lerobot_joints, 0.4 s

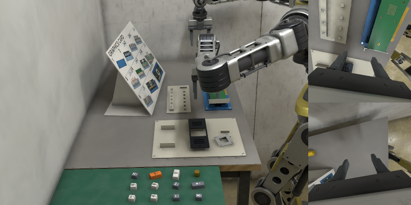R joints 94 32 -98 67 -85 85 -83, 560 -214 121, 0 0 -100, -88 -48 0, 67. L joints 70 62 -79 129 -101 91 5, 334 219 80, 0 0 -100, -88 -48 0, 72. Torso joints 434. Base. Camera -186 1391 722, 48 -75 -46, -86 -51 -7
{"right_j1.pos": 93.6, "right_j2.pos": 31.9, "right_j3.pos": -98.3, "right_j4.pos": 67.3, "right_j5.pos": -84.7, "right_j6.pos": 85.1, "right_j7.pos": -83.5, "right_grip.pos": 61, "left_j1.pos": 70.1, "left_j2.pos": 61.7, "left_j3.pos": -78.7, "left_j4.pos": 129.1, "left_j5.pos": -101.5, "left_j6.pos": 90.9, "left_j7.pos": 5.0, "left_grip.pos": 65, "t1.pos": 434.2, "forward.pos": 0.0, "left.pos": 0.0, "turn_left.pos": 0.0}

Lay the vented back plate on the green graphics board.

{"right_j1.pos": 93.6, "right_j2.pos": 31.9, "right_j3.pos": -98.3, "right_j4.pos": 67.3, "right_j5.pos": -84.7, "right_j6.pos": 85.1, "right_j7.pos": -83.5, "right_grip.pos": 61, "left_j1.pos": 66.7, "left_j2.pos": 81.0, "left_j3.pos": -77.2, "left_j4.pos": 129.7, "left_j5.pos": -99.6, "left_j6.pos": 84.5, "left_j7.pos": -12.7, "left_grip.pos": 65, "t1.pos": 434.2, "forward.pos": -0.1, "left.pos": 0.0, "turn_left.pos": 0.0}
